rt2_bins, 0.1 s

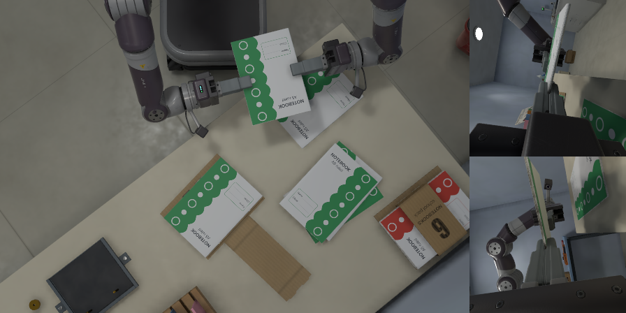R 497 99 96, -23 97 0, 0 0 -100, 2. L 468 218 97, 23 -97 0, -1 -1 -100, 3. Base. Camera 812 63 1362, -11 0 -99, 2 100 0

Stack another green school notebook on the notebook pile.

0 128 128 128 128 128 128 255 128 128 128 129 128 128 141 128 128 128
